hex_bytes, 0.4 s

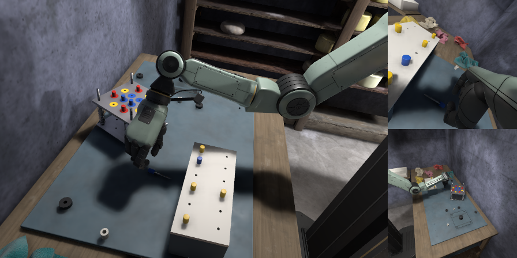R -58 547 481, 0 100 0, -43 0 -90, 10, tips 22 36 129, 24 77 131, 8 53 89, -13 48 79. Base. Camera 1493, 8 66 75, 99 -12 0

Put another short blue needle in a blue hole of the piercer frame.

7F380B99D7F580972DE6D7FF7F2800801811801800800800800800800800800800
